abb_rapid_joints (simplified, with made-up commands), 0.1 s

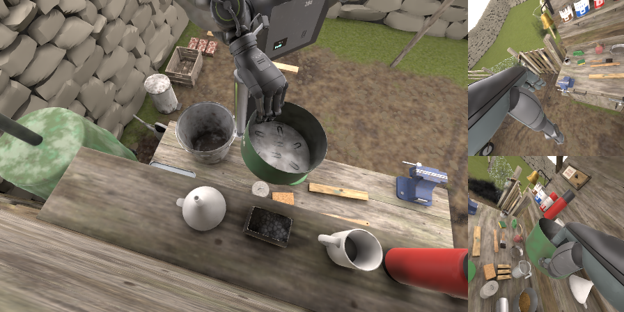R joints 15 139 135 87 -31 56, 491 -367 634, 28 -8 -96, 94 20 26, 0, tips 22 51 146, 24 65 149, 4 61 148, -14 58 144, -33 73 129. L joints 20 145 113 135 -55 23, 449 408 741, 0 0 -100, -100 0 0, 114, tips 18 13 147, 25 -124 148, 5 -124 149, -15 -125 145, -33 -123 122. Torso joints 926. Camera 738 -604 1109, -35 19 -92, 48 87 -1
T_ROB_R: MoveAbsJ [14.7,138.8,135.1,87.0,-30.8,55.7], v10, fine, tool0;
T_ROB_R: g_MoveTo 0.0;
T_ROB_R: Set_thumb [21.6,50.8,145.5];
T_ROB_R: Set_index [23.7,65.3,149.2];
T_ROB_R: Set_middle [4.3,60.5,147.7];
T_ROB_R: Set_ring [-14.4,58.0,143.9];
T_ROB_R: Set_little [-32.5,73.0,129.2];
T_ROB_L: MoveAbsJ [20.2,144.9,112.7,134.5,-55.3,22.8], v10, fine, tool0;
T_ROB_L: g_MoveTo 114.2;
T_ROB_L: Set_thumb [17.9,12.6,147.0];
T_ROB_L: Set_index [25.1,-124.1,148.4];
T_ROB_L: Set_middle [4.8,-124.5,149.1];
T_ROB_L: Set_ring [-14.9,-125.3,144.6];
T_ROB_L: Set_little [-33.4,-123.0,122.4];
Set_torso [926.3];

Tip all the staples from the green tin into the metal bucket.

T_ROB_R: MoveAbsJ [6.0,134.5,135.3,79.2,-15.2,46.2], v400, fine, tool0;
T_ROB_R: Set_thumb [14.1,86.8,124.5];
T_ROB_R: Set_index [23.1,35.4,133.4];
T_ROB_R: Set_middle [5.5,50.4,142.0];
T_ROB_R: Set_ring [-13.9,54.2,141.8];
T_ROB_R: Set_little [-32.2,72.9,129.2];
T_ROB_L: MoveAbsJ [20.3,144.9,112.8,134.5,-55.4,22.8], v10, fine, tool0;
